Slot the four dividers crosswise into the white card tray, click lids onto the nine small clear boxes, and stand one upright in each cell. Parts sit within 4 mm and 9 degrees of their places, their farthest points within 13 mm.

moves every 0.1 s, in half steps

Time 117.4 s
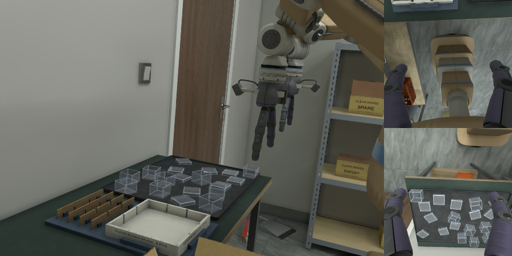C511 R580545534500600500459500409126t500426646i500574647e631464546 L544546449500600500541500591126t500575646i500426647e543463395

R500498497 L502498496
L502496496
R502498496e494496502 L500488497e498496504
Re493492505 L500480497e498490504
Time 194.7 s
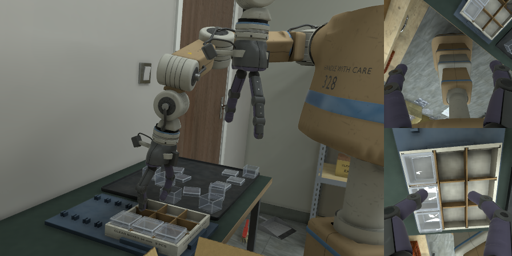C511 R484584456488599507554501584063t500460646i500540647e515491494 L526527416501600500477500597126t500575646i500426647e555448372

R514502606499528496500e483498598
R512502607499530496500
R511502602498530497500
R512502607498530497500
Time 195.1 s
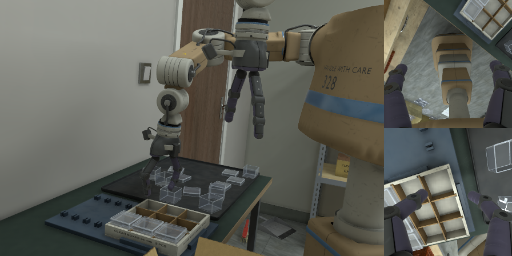C511 R486585479492599507571501570063t500460646i500540647e513491516 L526527416501600500477500597126t500575646i500426647e555448372

R512502607498528497500
R510502603498528497500
R511500605498530497500
R511500605498530497500
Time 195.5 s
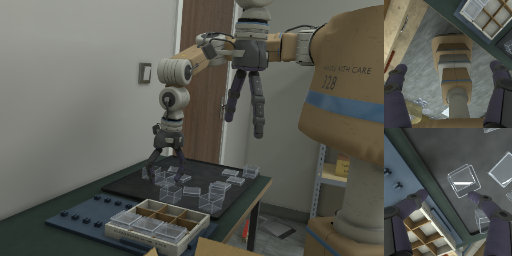C511 R488586503495600506585501552063t500460646i500540647e517491537 L526527416501600500477500597126t500575646i500426647e555448372

R511500602499528498500
R511502605499528498500
R510502603499528498500
R511500602497528500500
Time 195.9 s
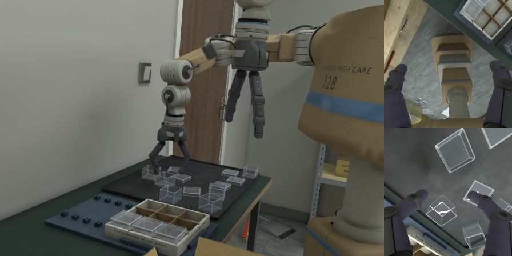C511 R490587525498600505594500533063t500460646i500540647e526491553 L526527416501600500477500597126t500575646i500426647e555448372

R512500607497530500500
R511500605497530500500
R511500605497530500500e534494537
R511500602497528500500
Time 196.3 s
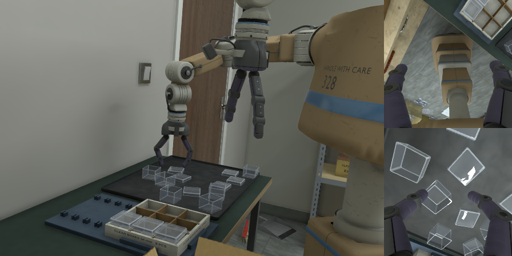C511 R492588549500600502599500511063t500460646i500540647e535491565 L526527416501600500477500597126t500575646i500426647e555448372

R511500602497528500500
R511500598498526501500
R509500589498524501500
R509500565500518500500
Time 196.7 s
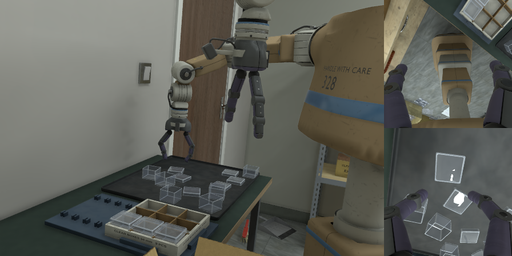C511 R494589570500600500600500491063t500460646i500540647e541491570 L526527416500600500477500597126t500575646i500426647e555448371

R506498540500512500500
R504496519
hold
hold
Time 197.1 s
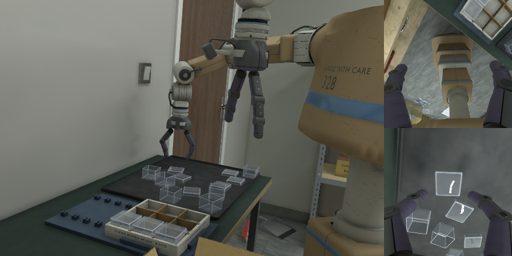C511 R494589576500600500599500486063t500460646i500540647e541492570 L526527416501600500477500597126t500575646i500426647e555448371

hold
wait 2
R504496495
R503496493
hold
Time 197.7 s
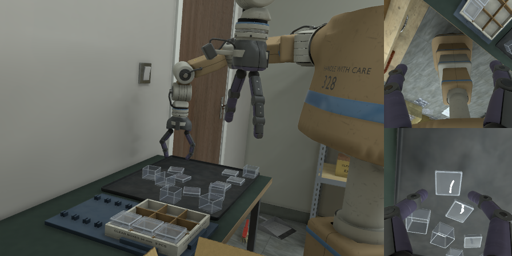C511 R494589575500600500599500486063t500460646i500540647e541492570 L526527416501600500477500597126t500575646i500426647e555448371

hold
R505510497
R505526497
R503536498
